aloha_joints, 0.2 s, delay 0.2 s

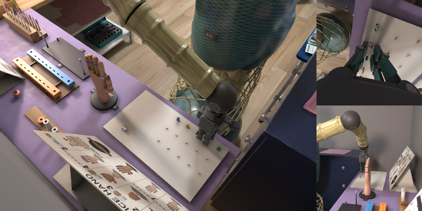R joints 114 1 68 108 -72 -63 7, 523 241 858, 0 0 -100, 100 2 0, 18. Torso joints 550. Camera 952 375 1628, -44 -37 -82, -67 74 2
[1.987, 0.011, 1.183, 1.884, -1.248, -1.105, 0.120, 0.16, 0.550]

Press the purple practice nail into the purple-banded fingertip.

[1.987, 0.011, 1.182, 1.884, -1.248, -1.105, 0.119, 0.00, 0.550]
